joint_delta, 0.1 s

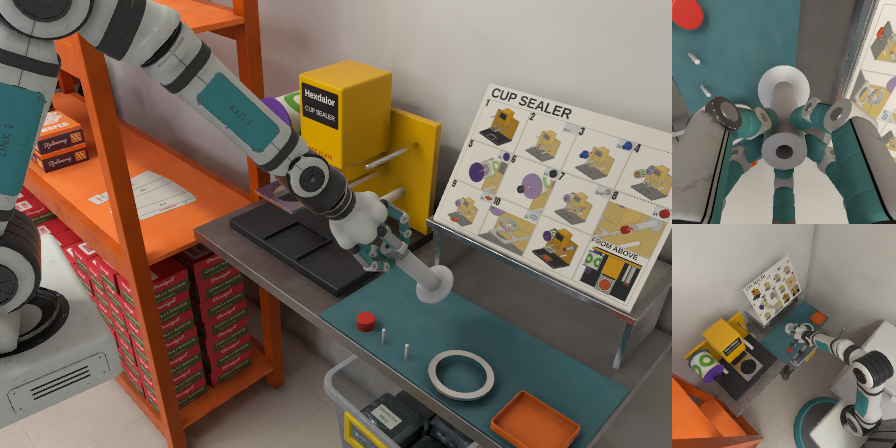R joints 13 17 123 -6 -1 43, 643 -132 1022, 64 -15 -75, 46 -72 53, 27, tips 0 -21 146, 21 -7 146, 13 17 146, -13 18 146, -20 -7 146. Torso joints 704. Base. Camera 56 -771 1619, 50 68 -53, 81 -59 0

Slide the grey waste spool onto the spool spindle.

R463479573542369383485t500517491i476506486m485481485r515480486l523508486 B500500500
